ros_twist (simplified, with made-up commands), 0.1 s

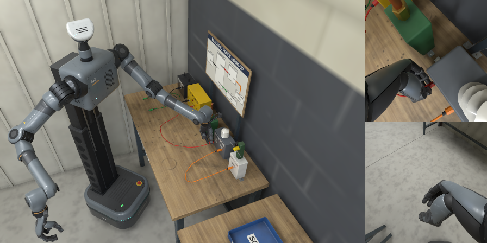R 310 -678 963, 47 33 -82, -30 -81 -50, 23, tips 17 27 123, 25 66 125, 6 67 124, -13 40 67. L 704 222 926, 51 -39 -76, 55 -53 64, 7, tips 16 -36 123, 25 -59 124, 6 -59 124, -14 -43 56. Base. Camera 1123 -969 2246, -34 65 -68, 89 45 -1

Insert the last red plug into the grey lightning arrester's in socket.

right_twist: {linear: {x: 0.000, y: 0.000, z: 0.000}, angular: {x: 0.00, y: 0.00, z: 0.00}}
right_gripper: {position: 0.023}
right_thumb: {thumb_x: 0.000, thumb_y: 0.000, thumb_z: 0.000}
right_index: {index_x: 0.000, index_y: 0.000, index_z: 0.000}
right_middle: {middle_x: 0.000, middle_y: 0.000, middle_z: 0.000}
right_ring: {ring_x: 0.000, ring_y: 0.000, ring_z: 0.000}
left_twist: {linear: {x: 0.012, y: 0.014, z: -0.001}, angular: {x: 0.00, y: 0.00, z: 0.00}}
left_gripper: {position: 0.000}
left_thumb: {thumb_x: 0.000, thumb_y: 0.000, thumb_z: 0.000}
left_index: {index_x: 0.000, index_y: 0.000, index_z: 0.000}
left_middle: {middle_x: 0.000, middle_y: 0.000, middle_z: 0.000}
left_ring: {ring_x: 0.000, ring_y: 0.000, ring_z: 0.000}
cmd_vel: {linear: {x: 0.000, y: 0.000}, angular: {z: 0.00}}
